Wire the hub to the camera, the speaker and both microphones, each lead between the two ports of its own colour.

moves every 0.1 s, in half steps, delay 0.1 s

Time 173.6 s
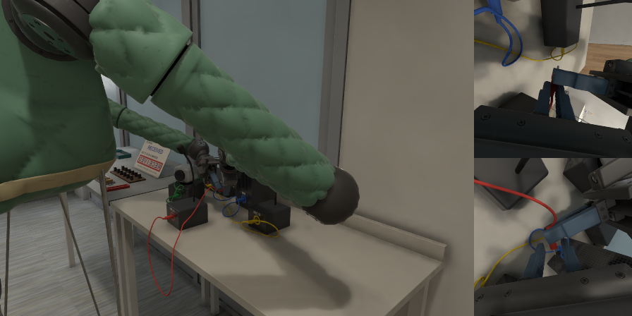C514 R490606558487582556481443580028e549557412 L485606555544555429513418445011e345524593

R504464474
R504466476
R502476483 L497492511504496501500
R502488491 L492482535511488503500
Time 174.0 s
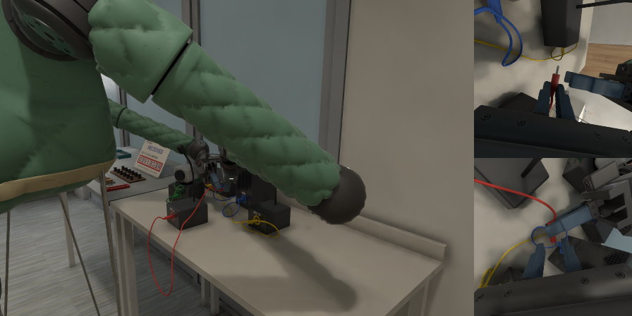C514 R491601554487582556481443580028e551555409 L485606555544555429513418445011e345524593

L487468563518480506500e479454514
R500496498 L485458586523472509500e471438516
R491494506498492499500 L484456599525468510500e472438513
R477494522493480498500e504472555 L484458607526466512500e478440512
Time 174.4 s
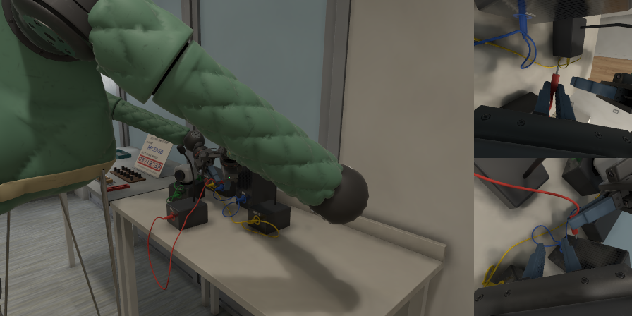C514 R491599553487582556481443580028e552555408 L483601568550565443524426438011e339514595

R465494540489466497495e501460584 L482470610524470513500e488452509
R457490552484454494500e495448609 L480484616522474513500e496468507
R462486555483446492491 L475502614515478511500e501484504
R471482555483444490500 L468512611510484508500e502496501
